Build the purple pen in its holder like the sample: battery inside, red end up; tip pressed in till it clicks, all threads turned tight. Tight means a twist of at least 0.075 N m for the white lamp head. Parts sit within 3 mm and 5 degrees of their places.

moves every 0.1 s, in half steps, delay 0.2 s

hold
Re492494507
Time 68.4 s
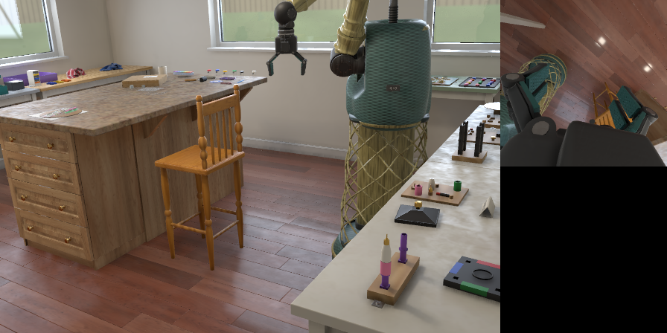C519 R529577750500600500402500519112e621466809

Re478488520
hold
Re492494512
R503498499
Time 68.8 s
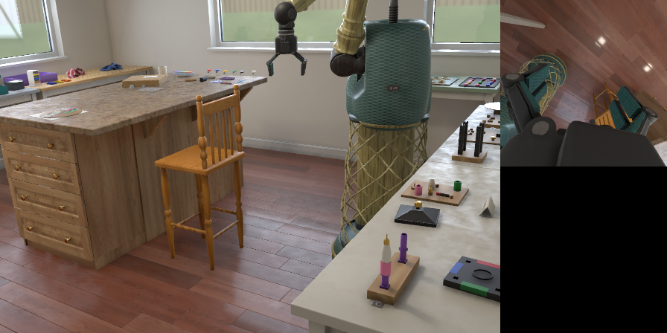C519 R529577750500600500402500519112e618465811

hold
hold
hold
B501500496
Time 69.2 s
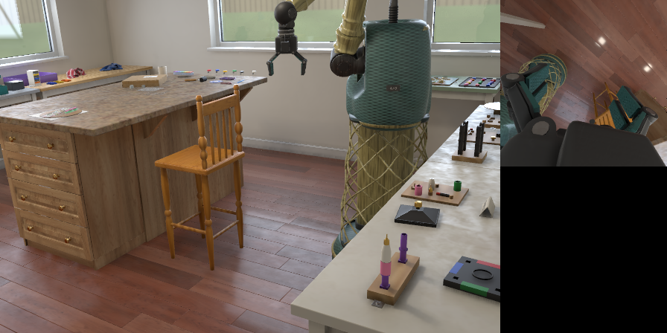C519 R529577750500600500402500519112e617465812

B502500487
B504500475
R498500504 B506500463
B508500453
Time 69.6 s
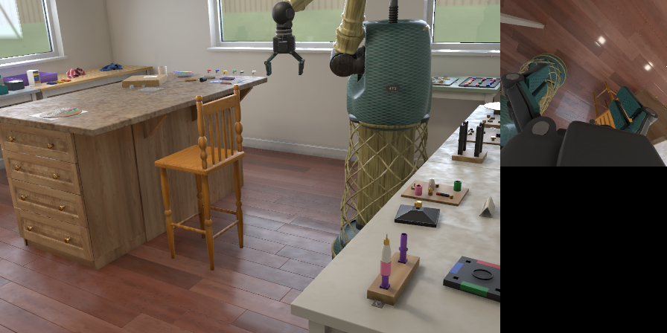C519 R526577753499600500402499521112e616465813

R499500502 B510500444
R499500502 B511499436
B512499430
B513499427
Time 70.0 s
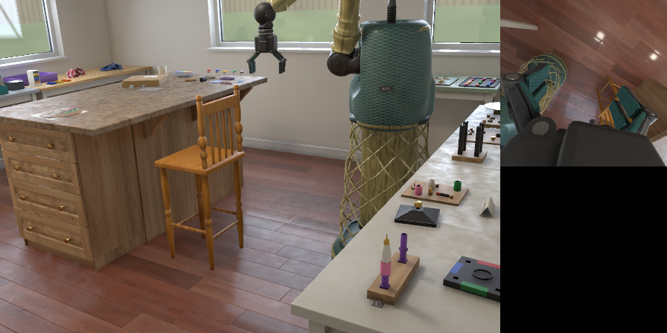C519 R505577776499600500408500539112e603464819

B513499425
B513499425
B513499427
B512499431
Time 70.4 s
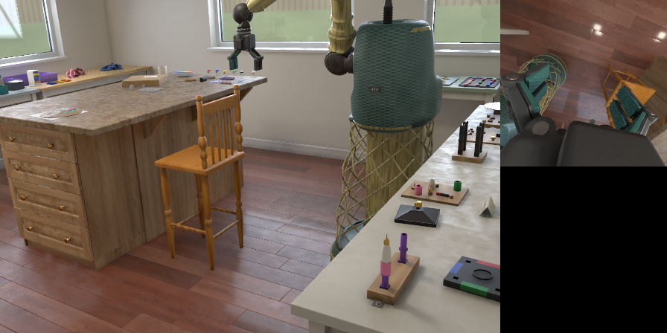C519 R484577810500600500419500559112e590464829

B511499436
B509499444
B508499453
B507499463
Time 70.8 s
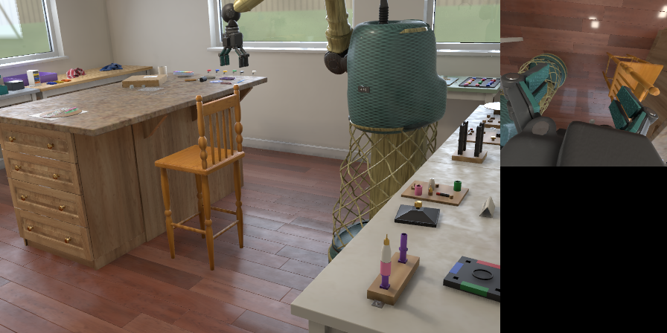C519 R473577842500600500432500574112e581464840

B505500474
R500500496 B502500486
R503498495 B502500495
B505500499
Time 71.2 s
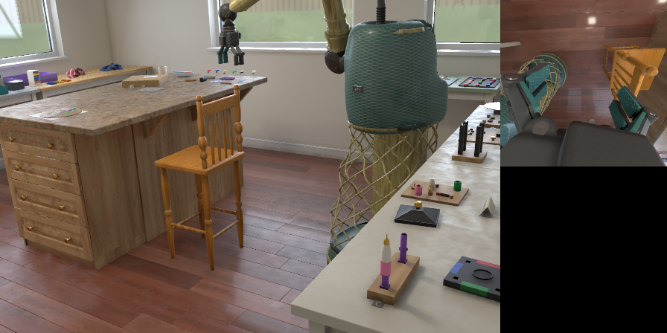C519 R470577856500600500439500579112e577464844

R499500497 B512500501
B519500501
B526500501
B532500501
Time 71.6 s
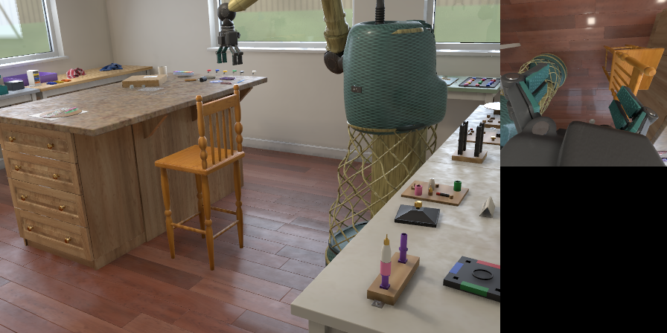C519 R467577853499600500439500579112e573464841

B538500501
B544500501
B549500501
B554500501
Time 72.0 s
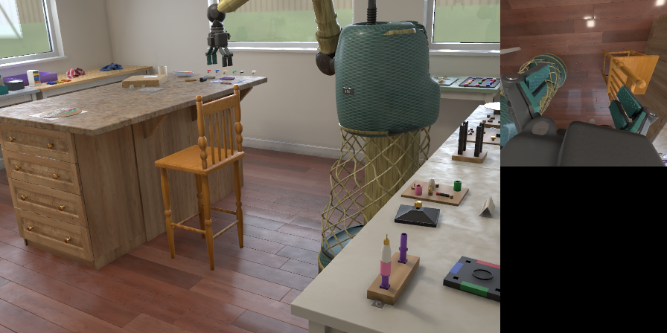C519 R454577843499600500439500579112e560464831

B559500501
B562500501
B565500501
B567500501
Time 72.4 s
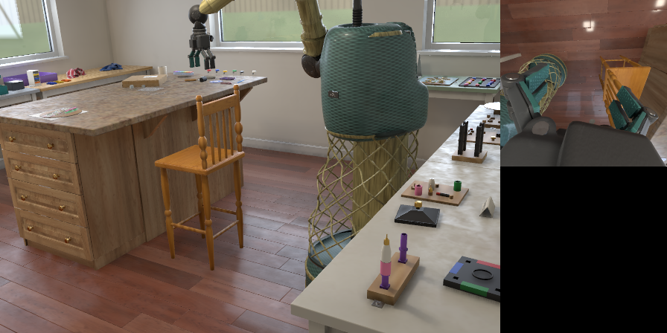C519 R433577826499600500439500579112e540464815

B569500500
B570500500
B571500501
B570500501
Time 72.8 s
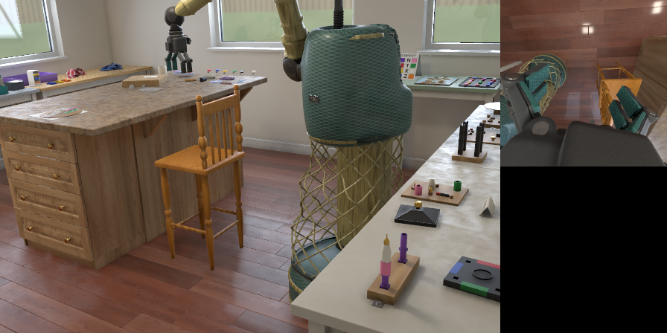C519 R409577807499600500439500579112e516465796

B569500500
B567500500
B565500501
B562500501
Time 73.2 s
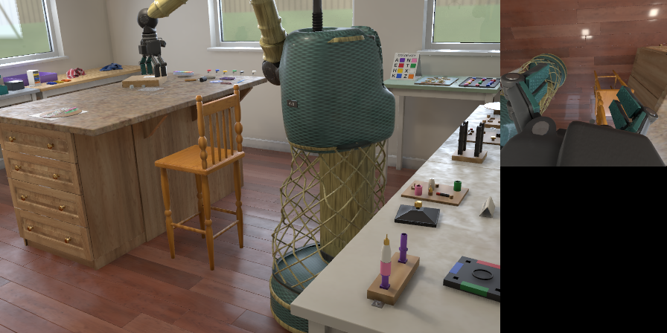C519 R385577788499600500438500579112e492465777

B558500500
B554500500
B549500501
B544500501
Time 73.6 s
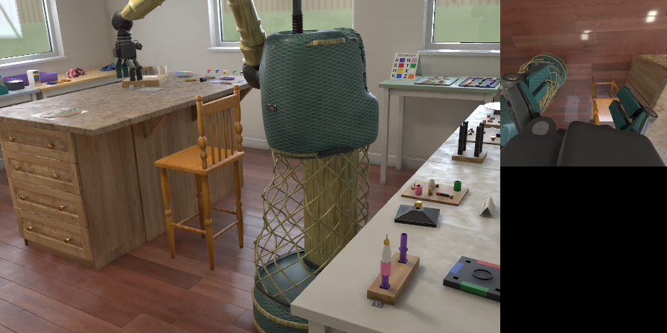C519 R365577772500600500438500579112e472465761

B538500500
B532500500
B526500500
B519500500
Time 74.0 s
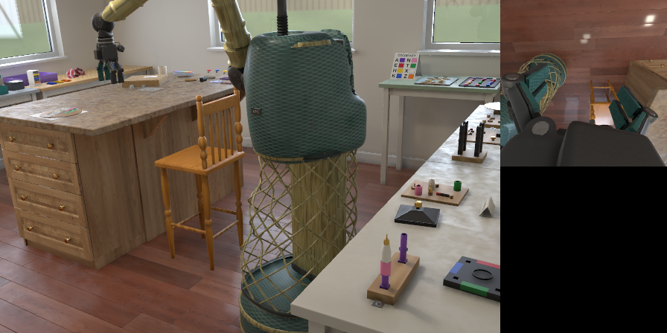C519 R351577761500600500438500579112e458465750

B512500500
B506500500
B502500502
B501500507
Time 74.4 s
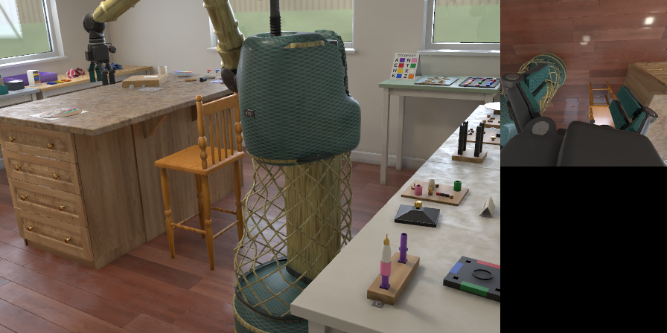C519 R346577756500600500438500579112e453465746

B502500514
B504500522
R500500496 B505500528
B506500534
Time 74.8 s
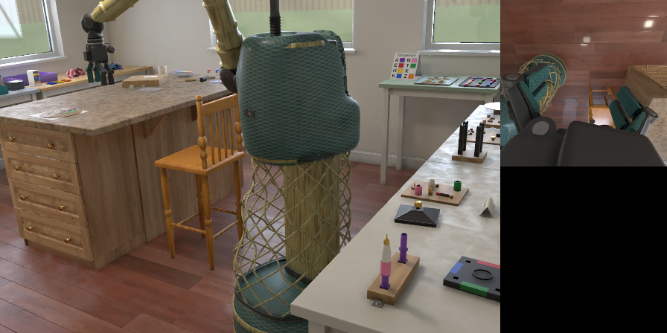C519 R346577748499600500435500576112e453464742

B507500541
B508500547
R502500496 B509501552
B511501557
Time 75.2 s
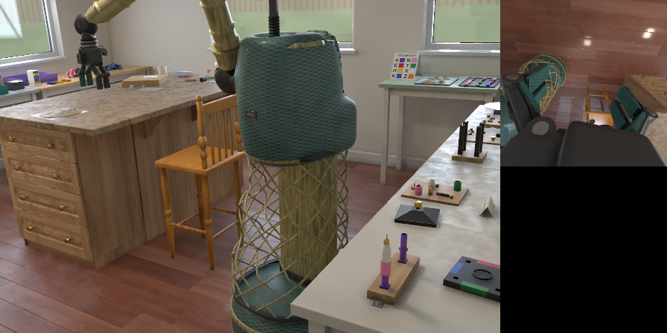C519 R347577724499600500426500567112e454465731

B512501562
B512501566
R501500498 B513501570
B514501573
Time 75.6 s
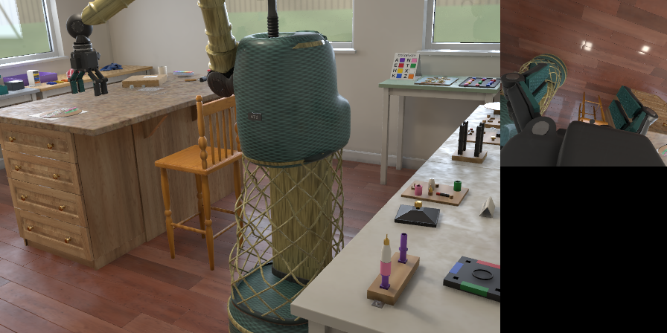C519 R354577686500600500415500552112e458465713

B514501576
B514501579
R503498499 B515501581
B515501582
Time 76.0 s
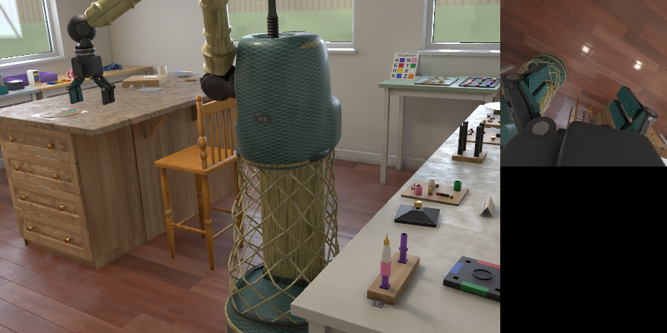C519 R373577642500600500405500531112e467465693

B515501582
B515501582
B515502582
B515502582
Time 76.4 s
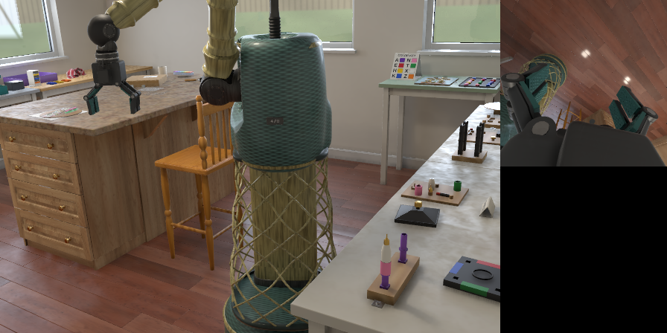C519 R404577601500600500400500506112e483465675

B515501579
B514501577
B514501576
R501498503 B513501572
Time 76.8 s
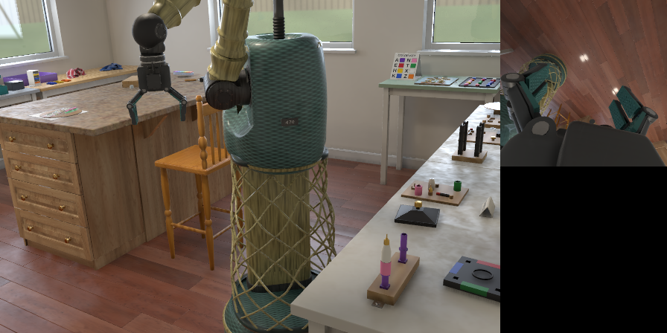C519 R443577571500600500402500481112e502465661

B512501568
B512501565
B511501560
B510501555
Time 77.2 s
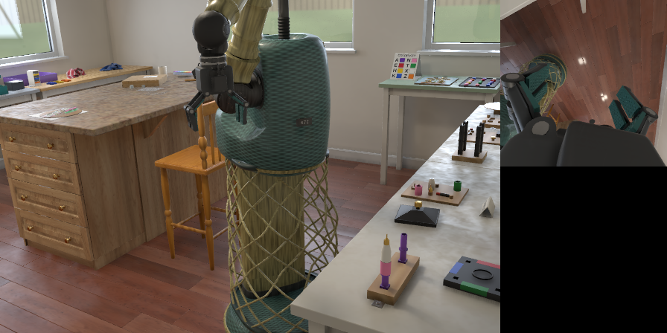C519 R483577553500600500408500460112e520465653

R497500501 B509501550
B508501544
B507501538
R499498502 B506501532
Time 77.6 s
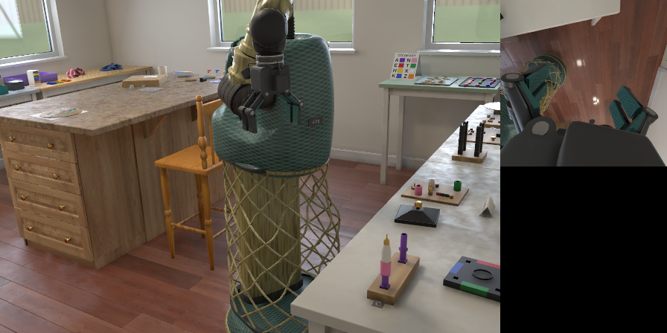C519 R513577545500600500416500446112e534465650

B505501526
B504501520
R497500501 B502501513
R496500500 B501501506
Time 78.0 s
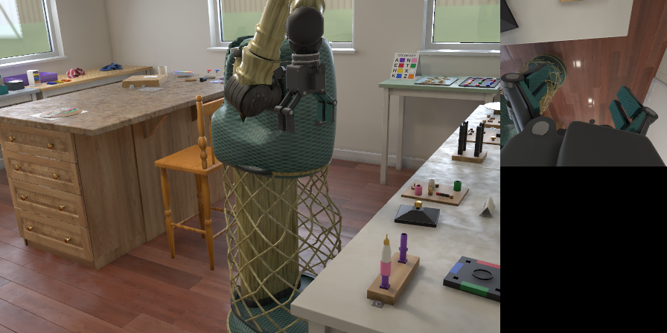C519 R530577543500600499420499439112e542465650

hold
hold
hold
R511500510500500500460 B500500500
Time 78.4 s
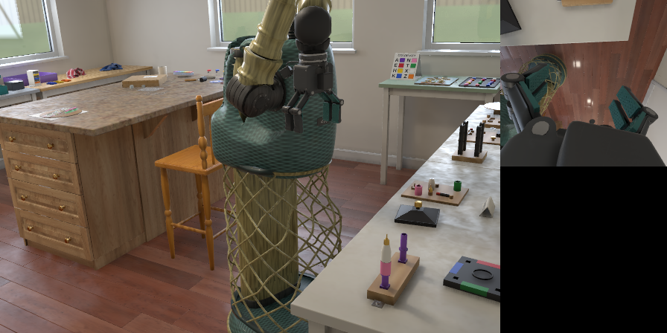C519 R531577542500600499421500439112e543465649

R524504524500500500460
R543510543500500500460
R558518557500500500460e514496548
R567524566500500500460e497490548
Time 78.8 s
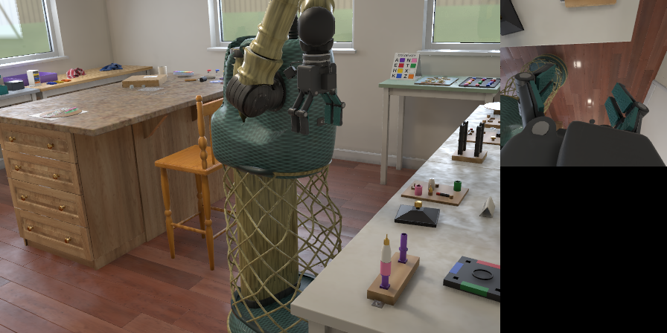C519 R537579547500600500421500439073e545465654

R570526570500500500474e480484544
R570528570500498500500e470482536
R570530570501494498500e477486531
R571530571501486498500e488492528
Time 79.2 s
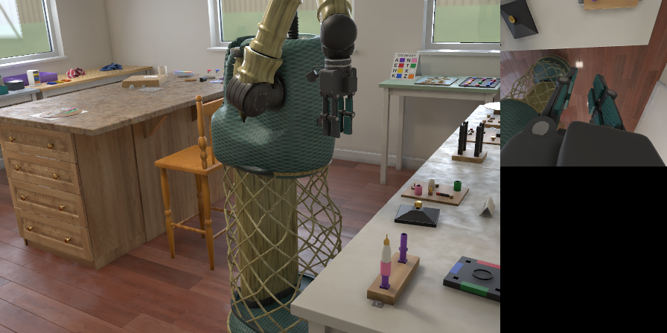C519 R552585562499600499421499438032e543462664

R572532569501478498500e475488514
R571532568501474498500e470488505
R569532567501472498500e467488494
R569534567503470499500e474492489
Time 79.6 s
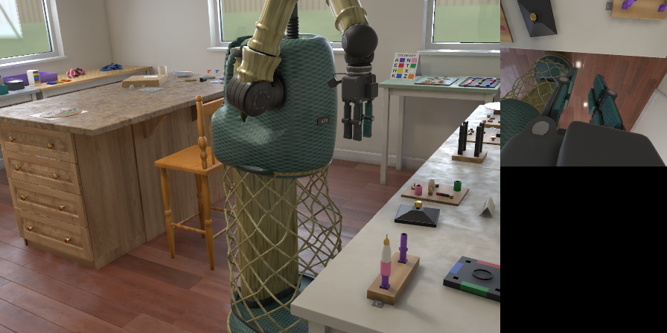C519 R568592578500600499431499427032e539460669

R571536568503470499500e476494476
R571538568501470498500e490498479
R569538567501470498500e497502476
R569540567501470498500e502504470
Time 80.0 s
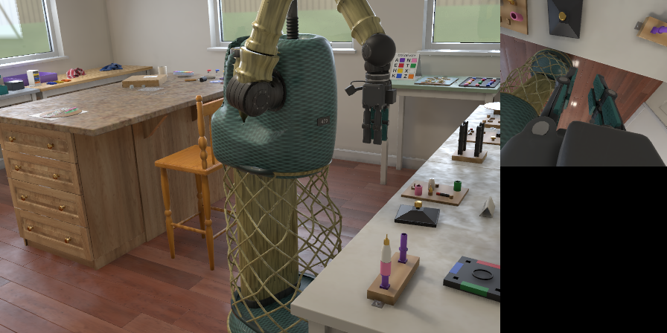C519 R583600593499600499449499414032e536459666

R568540565501470498500e514508473
R568542565501470498500e517512464
R567546566501470498500e525516465
R566546564503472499500e532520465
